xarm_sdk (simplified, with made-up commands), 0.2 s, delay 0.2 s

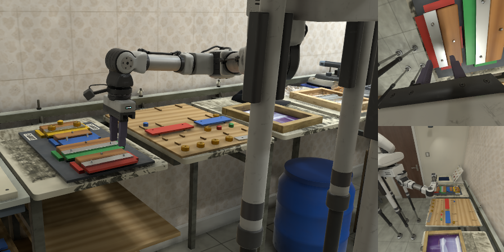R 575 251 86, 1 5 -100, 100 0 1, 43. Base. Camera -467 753 478, 78 -56 -29, -58 -82 3
arm.set_servo_cartesian([575.4, 251.3, 86.0, 179.3, -3.1, 89.8])
arm.set_gripper_position(331)
base.move(0.0, 0.0, 0.0)

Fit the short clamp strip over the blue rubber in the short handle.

arm.set_servo_cartesian([578.5, 146.7, 92.9, 179.1, -2.3, 89.0])
arm.set_gripper_position(330)
